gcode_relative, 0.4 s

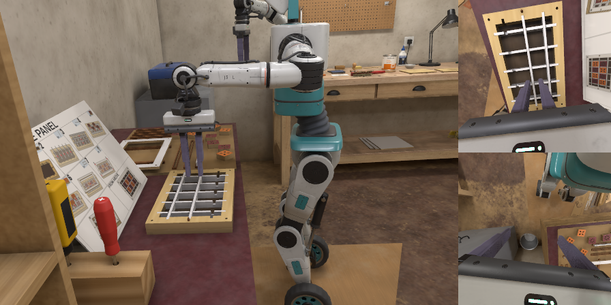R 310 -208 281, 0 0 -100, 0 100 0, 128. L 294 627 75, 0 1 -100, 98 20 0, 22. Base. Camera -19 1447 450, 23 -91 -35, -97 -23 -5

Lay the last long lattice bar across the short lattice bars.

T2 G91 G1 X24.8 Y-83.9 Z24.6 A0.0 B-0.1 C0.6 S22.4
